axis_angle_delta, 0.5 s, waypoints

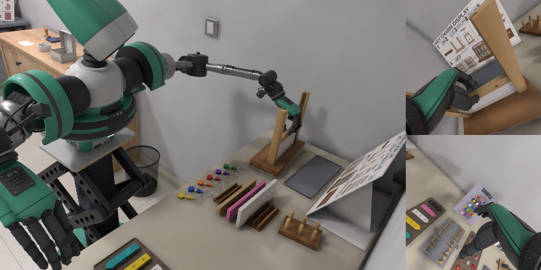R 415 -435 316, 0 0 -100, 100 0 0, 96, tips 15 -12 123, 21 106 124, 4 106 125, -13 107 122, -28 104 102. L 558 484 140, 12 2 -99, -99 5 -12, 7, tips 15 -35 124, 24 -57 125, 6 -58 125, -10 -43 56, -22 -42 51. Base. Camera 793 -609 738, -42 74 -52, 85 53 6

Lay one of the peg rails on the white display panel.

right position: 0.0 0.0 0.0
left position: 0.0 0.0 -0.2; rotation: 0.02 0.99 -0.16 0.1; gripper: 1.8; thumb: 0.0 0.7 0.0; index: 0.0 -0.7 0.0; middle: 0.0 -0.7 0.0; ring: 0.0 0.1 0.1; little: 0.0 0.1 0.1
base: 0.0 0.0 0.0
